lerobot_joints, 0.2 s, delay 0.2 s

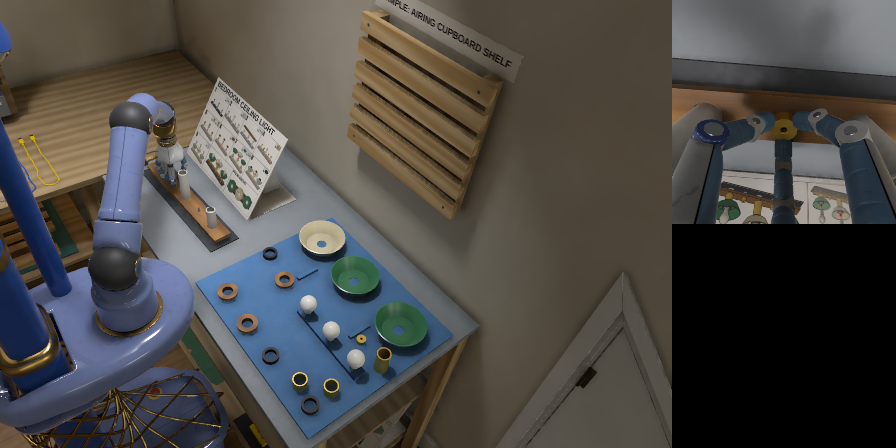R joints -54 46 4 80 -4 54 -11, 367 457 50, 0 0 -100, 35 94 0, 20, tips 0 -18 146, 16 9 146, -16 8 146. Torso joints 515. Base. Camera -52 -881 1200, 46 54 -70, 81 -58 8
{"j1.pos": -53.6, "j2.pos": 46.1, "j3.pos": 4.0, "j4.pos": 80.0, "j5.pos": -3.6, "j6.pos": 54.0, "j7.pos": -10.8, "grip.pos": 14, "thumb_x.pos": 0.0, "thumb_y.pos": -18.1, "thumb_z.pos": 146.1, "index_x.pos": 15.5, "index_y.pos": 9.1, "index_z.pos": 146.2, "middle_x.pos": -15.7, "middle_y.pos": 8.3, "middle_z.pos": 146.2, "t1.pos": 515.4, "forward.pos": 0.0, "left.pos": 0.0, "turn_left.pos": 0.0}

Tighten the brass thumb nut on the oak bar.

{"j1.pos": -62.6, "j2.pos": 46.6, "j3.pos": -10.1, "j4.pos": 80.0, "j5.pos": 8.8, "j6.pos": 54.4, "j7.pos": 37.8, "grip.pos": 4, "thumb_x.pos": 0.0, "thumb_y.pos": -10.1, "thumb_z.pos": 142.1, "index_x.pos": 3.6, "index_y.pos": 3.6, "index_z.pos": 140.2, "middle_x.pos": -5.2, "middle_y.pos": 1.4, "middle_z.pos": 140.7, "t1.pos": 516.2, "forward.pos": 0.0, "left.pos": 0.0, "turn_left.pos": 0.0}
